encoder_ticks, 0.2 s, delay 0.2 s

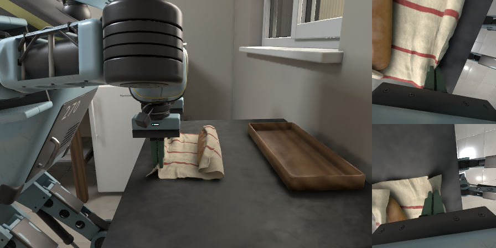R joints 131 34 -107 135 -92 77 10, 341 -114 24, -1 0 -100, -100 0 1, 2. L joints 124 36 -100 134 86 -83 9, 345 117 23, -1 0 -100, -100 0 1, 2. Torso joints 335. Base. Camera 422 -772 309, -1 96 -27, 100 1 -2
3539,2430,835,3583,996,2919,2166,2,3460,2452,912,3577,3021,1107,2147,2,335,0,0,2048

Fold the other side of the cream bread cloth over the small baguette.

3618,2443,904,3517,1131,2970,2076,3,3539,2459,974,3515,3146,1068,2072,3,331,0,0,2048
